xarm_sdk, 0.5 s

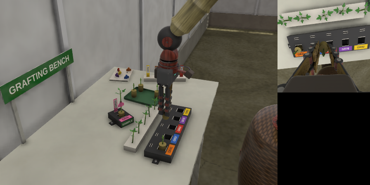R 467 170 128, 1 -1 -100, 22 -98 1, 25. Base. Camera -3 902 669, 56 -68 -48, -77 -63 -1
arm.set_servo_cartesian([466.9, 170.3, 128.0, 179.6, -0.4, 12.6])
arm.set_gripper_position(163)
base.move(0.0, 0.0, 0.0)

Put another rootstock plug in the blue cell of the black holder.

arm.set_servo_cartesian([433.5, 205.3, 85.2, 179.9, 0.0, 17.1])
arm.set_gripper_position(152)
